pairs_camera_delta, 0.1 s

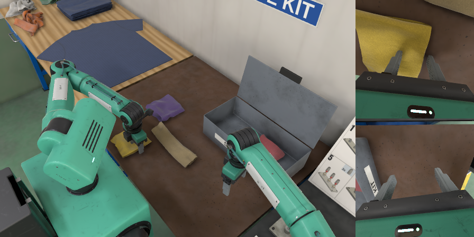R 189 213 994, 1 70 71, -67 53 -51, 85. L -175 117 1280, -1 65 76, 62 60 -51, 54. Base. Camera 1012, -2 -70 -71

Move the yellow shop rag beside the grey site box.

R: position x=+0 y=+0 z=+0 | L: position x=+0 y=+2 z=+2 | base forward=+0 left=+0 turn_left=+0.0
